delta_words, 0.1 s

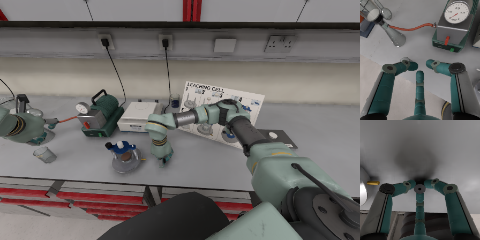R -81 534 322, 0 100 0, 87 -1 -49, 20, tips 0 -19 146, 16 9 146, -15 9 145. L -525 331 328, -42 70 58, 73 -11 67, 17, tips 0 23 144, 12 -7 141, -12 -7 141. Base. Head -24 40. Camera 552, 0 64 76, 100 0 0

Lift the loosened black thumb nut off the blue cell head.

R right 1 down 2 away 1 tipaway 0 open 1t500498500i501500500m498500500 L right 68 down 21 away 7 tipnear 23 cw 27 tipleft 8 open 21t500507502i514493505m486492505 B500500500
